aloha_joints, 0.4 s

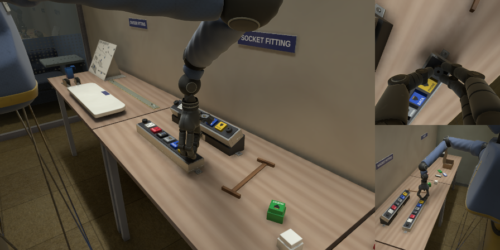R joints 82 46 -113 113 -65 -17 -54, 610 -252 854, 0 1 -100, -88 -48 0, 13, tips 0 -20 176, 15 18 178, -15 14 177. Torso joints 864. Base. Camera 92 -992 1396, 51 75 -43, 82 -58 -4
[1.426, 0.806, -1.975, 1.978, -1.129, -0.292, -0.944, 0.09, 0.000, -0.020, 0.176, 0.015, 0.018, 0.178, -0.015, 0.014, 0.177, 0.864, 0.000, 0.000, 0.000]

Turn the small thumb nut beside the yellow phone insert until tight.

[1.376, 0.821, -1.905, 1.973, -1.176, -0.309, -0.157, 0.00, 0.000, 0.000, 0.167, 0.015, 0.002, 0.172, -0.015, 0.002, 0.172, 0.864, 0.000, 0.000, 0.000]
